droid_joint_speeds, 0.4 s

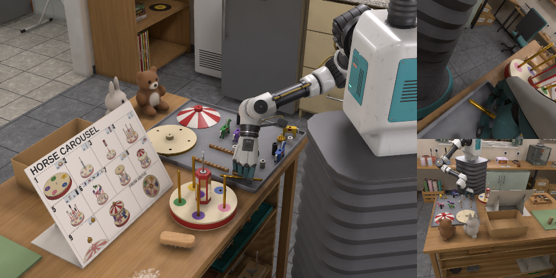R joints -28 44 111 74 -61 -69, 238 -305 807, 0 0 -100, 32 95 0, 8, tips 18 30 106, 18 63 108, 6 43 74, -10 40 66, -21 39 59. Torso joints 455. Base. Camera 570 1076 1860, -12 -84 -54, -99 14 0

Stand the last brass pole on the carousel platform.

[0.01, -0.03, -0.03, -0.01, -0.01, -0.03, 0.96, 0.000, 0.013, 0.000, 0.000, -0.010, 0.002, 0.000, 0.000, 0.000, 0.000, 0.000, 0.000, 0.000, 0.000, 0.000, 0.000, 0.000, 0.000, 0.000]
